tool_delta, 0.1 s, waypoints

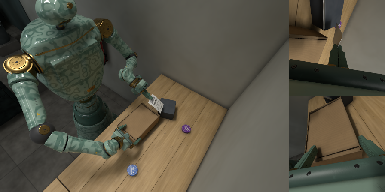R -41 893 409, 51 53 67, 72 15 -67, 110. L 70 799 607, 74 53 -42, 51 -84 -18, 0. Base. Camera 977, 3 79 61, 100 -4 0

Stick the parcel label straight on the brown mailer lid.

R494501503500500500499 L398474475502470519500 B500500500
